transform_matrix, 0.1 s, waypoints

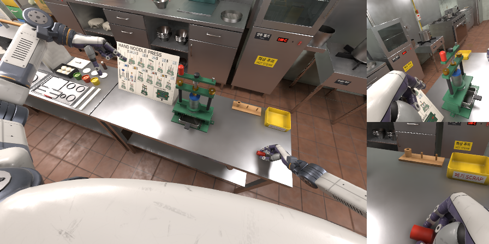R 431 -363 788, 11 56 -82, 98 -19 0, 11, tips 15 27 125, 15 63 126, 6 43 74, -10 40 66, -22 40 59. L 567 375 1143, -14 -42 -90, -59 76 -26, 71, tips 15 12 123, 16 -104 124, 6 -43 75, -10 -40 66, -21 -39 60. Base. Head 9 58. Camera 118 11 1505, 52 8 -85, 16 -99 0
right matrix: 0.161 0.981 0.109 0.431 0.804 -0.194 0.562 -0.363 0.572 -0.003 -0.820 0.788; gripper: 0.011; thumb: 0.015 0.027 0.125; index: 0.015 0.063 0.126; middle: 0.006 0.043 0.074; ring: -0.010 0.040 0.066; little: -0.022 0.040 0.059
left matrix: -0.791 -0.594 -0.145 0.567 -0.494 0.761 -0.421 0.375 0.360 -0.261 -0.895 1.143; gripper: 0.071; thumb: 0.015 0.012 0.123; index: 0.016 -0.104 0.124; middle: 0.006 -0.043 0.075; ring: -0.010 -0.040 0.066; little: -0.021 -0.039 0.060
base: 0.000 0.000 0.000
head: 0.157 1.012

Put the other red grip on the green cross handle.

right matrix: 0.149 0.984 0.100 0.431 0.806 -0.179 0.565 -0.363 0.573 -0.004 -0.819 0.788; gripper: 0.000; thumb: 0.015 0.030 0.124; index: 0.016 0.057 0.124; little: -0.021 0.040 0.059
left matrix: -0.787 -0.600 -0.147 0.567 -0.500 0.758 -0.418 0.375 0.362 -0.255 -0.897 1.143; gripper: 0.072; index: 0.016 -0.105 0.124; little: -0.021 -0.039 0.059
head: 0.155 1.011
